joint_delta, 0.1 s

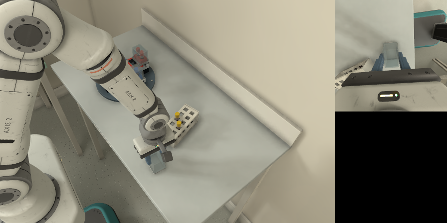R joints 8 22 134 0 24 -97, 426 -52 45, 0 0 -100, -100 3 0, 40. Torso joints 515. Base. Camera 230 -432 818, 33 52 -79, 85 -53 1

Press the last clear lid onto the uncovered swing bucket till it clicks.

R500500500500500500490 B500500500
